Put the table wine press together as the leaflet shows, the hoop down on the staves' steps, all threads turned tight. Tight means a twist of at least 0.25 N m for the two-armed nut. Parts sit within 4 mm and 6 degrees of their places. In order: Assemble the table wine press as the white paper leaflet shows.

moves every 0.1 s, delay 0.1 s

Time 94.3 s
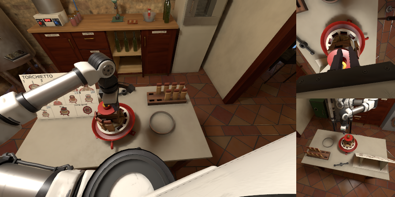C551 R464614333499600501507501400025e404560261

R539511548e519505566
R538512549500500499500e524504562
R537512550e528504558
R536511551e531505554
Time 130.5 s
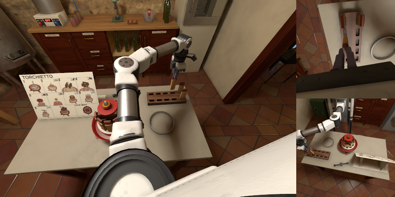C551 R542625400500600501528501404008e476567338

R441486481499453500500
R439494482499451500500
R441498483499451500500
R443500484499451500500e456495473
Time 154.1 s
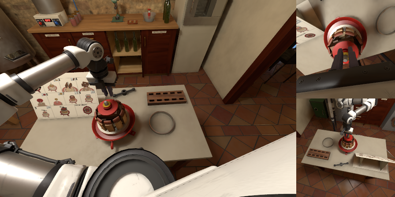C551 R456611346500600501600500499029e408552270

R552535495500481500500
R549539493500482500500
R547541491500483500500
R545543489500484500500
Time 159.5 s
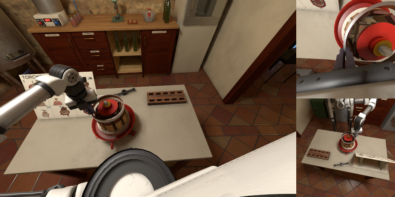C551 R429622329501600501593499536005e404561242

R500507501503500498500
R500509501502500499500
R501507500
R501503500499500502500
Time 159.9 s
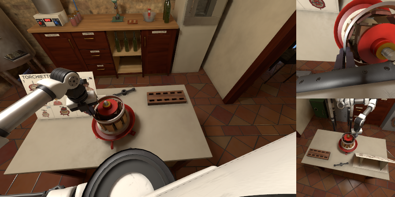C551 R429625330501600503593498536005e404563241

R500500500498500504500
R501498500498500505500
R501498500498500504500
R501498500498500504500
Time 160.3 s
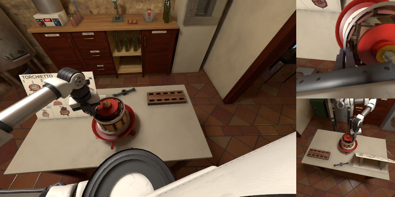C551 R429626330493600500593506536005e404561244

R501498500499500504500
R501498501
hold
R500499500500500499500
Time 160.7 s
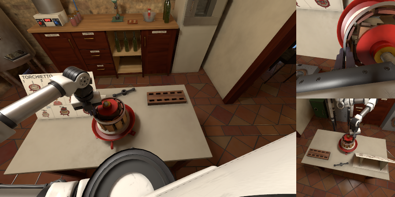C551 R429626330488599499593511536005e404558247

hold
hold
R500500500500500500510
R500500500500500500508
hold
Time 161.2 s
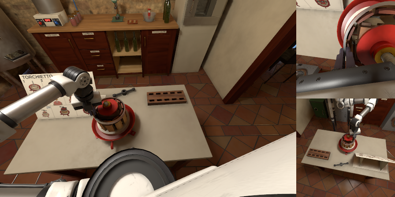C551 R429626330488599498593512536005e404558247

hold
hold
hold
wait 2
R501489502
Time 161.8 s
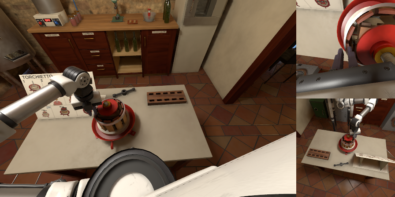C551 R429626330489599498593511536013e404558247

R503477506500499500500
R508470519500495500500
R513471534500490500500
R518483548500480499500
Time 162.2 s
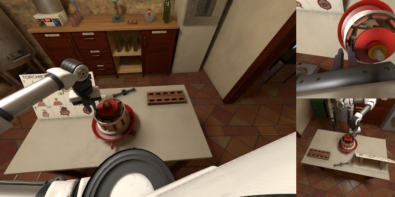C550 R431618334489599498592511539013e405554251

R519497556501469498540
R517514558501462498540
R515527556502459498540
R513535555503457499540
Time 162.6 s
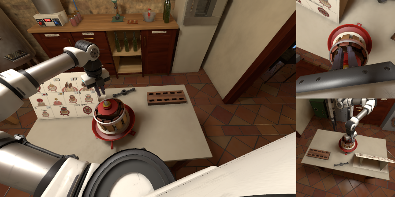C551 R439617359494600494563508577013e411554281

R512538554503455500540
R512538554504456500535
R512538553504458500500e520528542
R511538552504461500500
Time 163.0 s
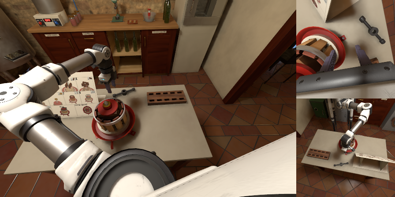C551 R444630379499600495512505599060e417560296

R511538551503465501500
R511538547503476501500
R510538541502486501500
R506533527
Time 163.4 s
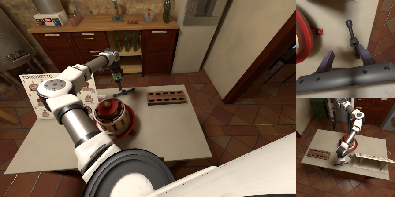C551 R450648402500600499462501592066e433575318

R503526514
R500514505
R499505501501500500500
hold
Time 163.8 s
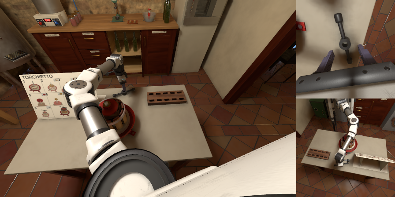C551 R452657408500600499459501591066e437580321

hold
R500508499
R500517498501499501500
R500528497
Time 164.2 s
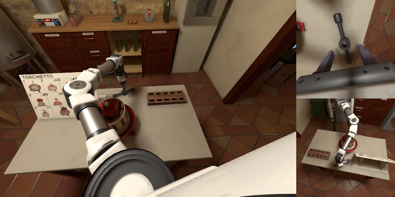C551 R451658408500600500459500591066e437580321

R500532498500500500460
R500528499500500500460
R500519501500500500460
R500510500
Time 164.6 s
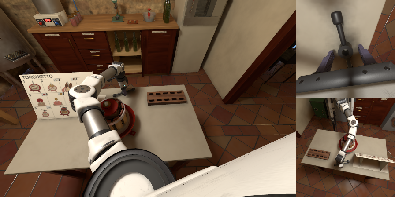C551 R451671407500600500458500591062e438587322

R500503500500500500460
R500500500501500501460
hold
R500500500500500500500
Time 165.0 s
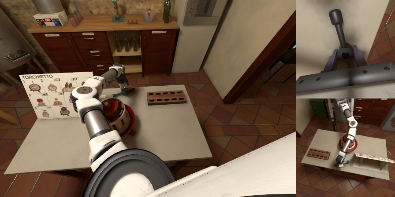C551 R451673407499600501458499591040e438588322

hold
hold
R500490496
R500479491
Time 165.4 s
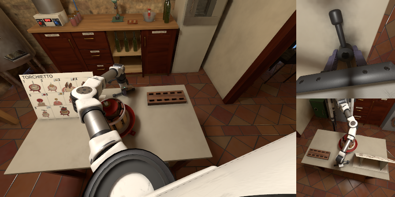C551 R451673407500600500458499591040e438588322

R501465480
R501455467
R500450459
R499450457
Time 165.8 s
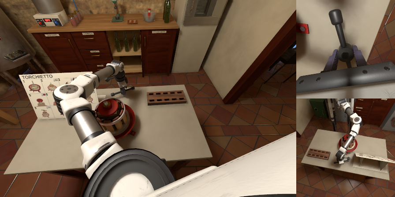C551 R452657397499600501458498591040e425574310

R498450458
R497448459
R496447459
R494447460500500500500
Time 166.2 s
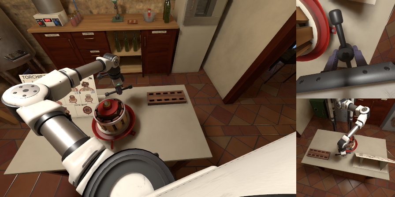C551 R451639381499600501458498591040e418563298

R492447460e488471459
R492448459
R494452456e491480456
R496457453e489493454
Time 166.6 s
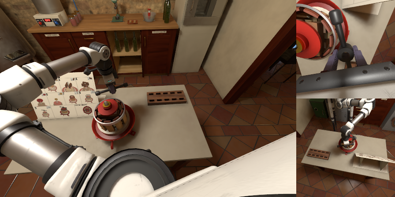C551 R448618364498600502458498591040e412549280

R499469450e490497453
R502481451e494495455
R504493462
R504501477
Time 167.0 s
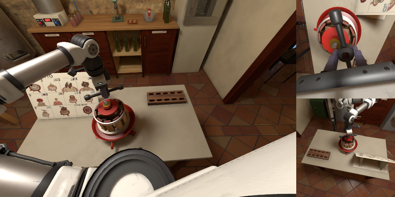C551 R447604341498600502458498591040e408546258

R502503490
hold
hold
hold
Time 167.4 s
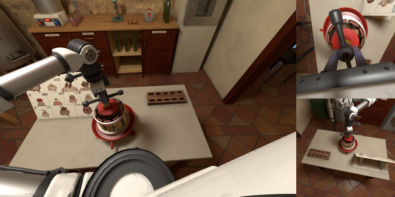C551 R448606337498600501458498591040e408546255

R500502499
R500505499
R499506499
R500505500
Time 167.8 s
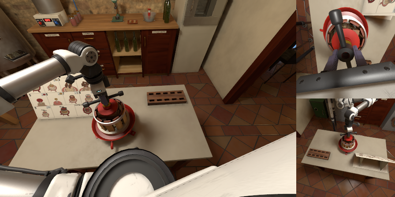C551 R447608337498600501458498591040e407547255

R501503499
hold
hold
R501500499500514500500
R501500500500529500500
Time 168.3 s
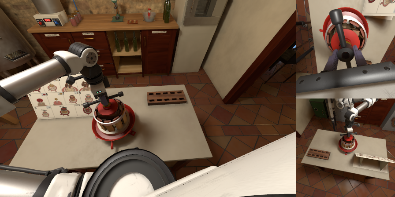C551 R447608337499600501460499592040e407548256

R501499500500541499500
R501499500499548499500
R501500500499552499500
R501500500499552499500e494522504
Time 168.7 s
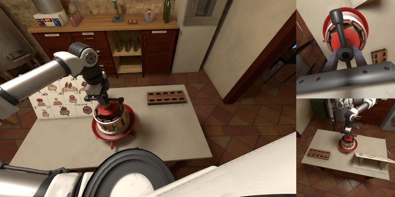C551 R447608337499600501522499598040e405554257

R501500500499549499500
R501499499499546499500
R501498499499540499500
R501497500499532499500
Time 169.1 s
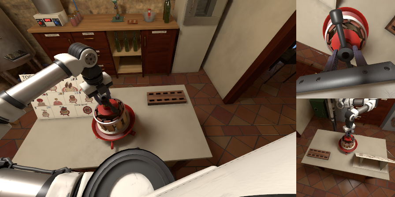C551 R447608337499600502581499559040e404561258

R501497500499518500500
R501497500500506500500
hold
hold
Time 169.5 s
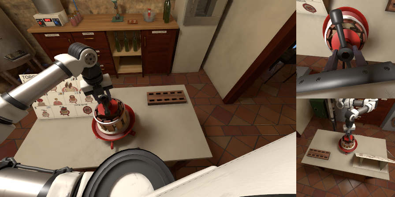C551 R447608337500600501592500539040e404563258

R501498500500500500512
hold
hold
hold
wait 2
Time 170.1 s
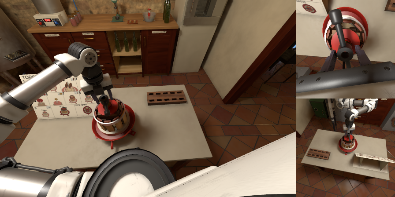C551 R447608337500600501592500539052e404563258

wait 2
R500491499499500500500
R500482501498500500460
R501482509499500500460
R501487518500500500460
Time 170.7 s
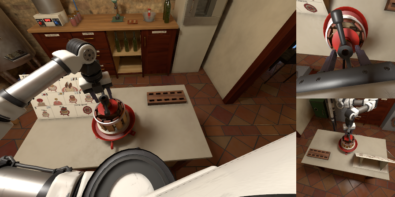C551 R447604337500600500592500539052e404560259

R504493523
R508498523
R515500513500500500462
R520500501
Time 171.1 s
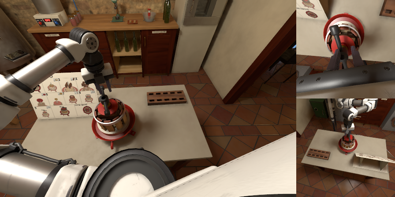C551 R450601346500600500592500539016e406557270

R520504490
R517509484
R511513480
R506514479
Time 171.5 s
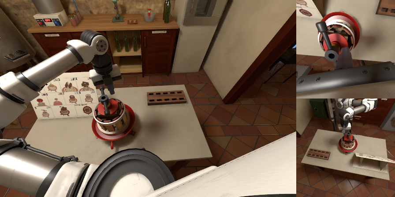C551 R458603342500600500592500539000e406558268

R501513477
R497510476e495509478
R491505477e495510475
R485501479
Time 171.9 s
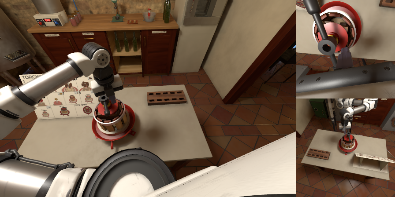C551 R458608332500600500592500539000e404561259

R477500482
R469501487
R461501499
R459501515
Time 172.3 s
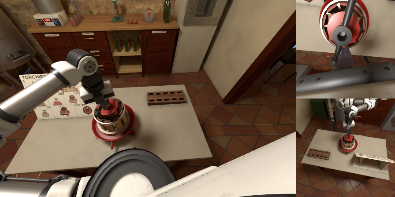C551 R447608326500600500592500539000e403564247

R469501531
R484501541
R504501544
R522501539
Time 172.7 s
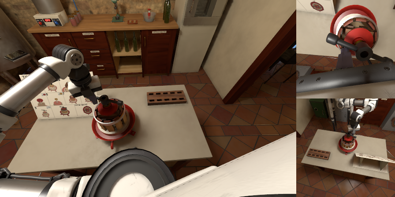C551 R436609337500600499592500539000e403564255

R537500525
R544500508
R542500487e502498508
R533500470e498500491
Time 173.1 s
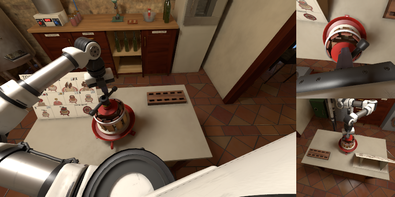C551 R452609347500600499592500539000e405562270

R516500459e494504473
R498501455
R479501462
R464501474
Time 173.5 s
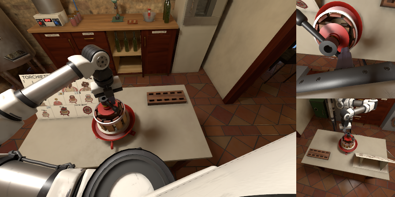C551 R457609332500600500592500539000e404563260

R457501493
R457500511e502490488
R467501530e502483510
R481501541
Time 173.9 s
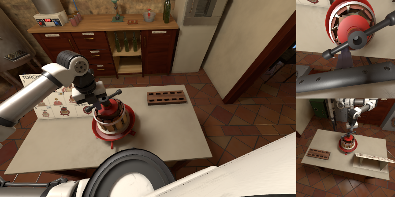C551 R438610330500600500592500539000e403562249

R503501544
R521500539
R536500525
R544500509
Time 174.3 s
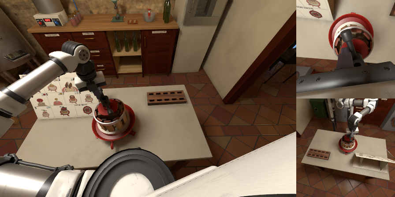C551 R442610346500600499592500539000e405560267

R543501489
R534500472
R516500459
R499500455
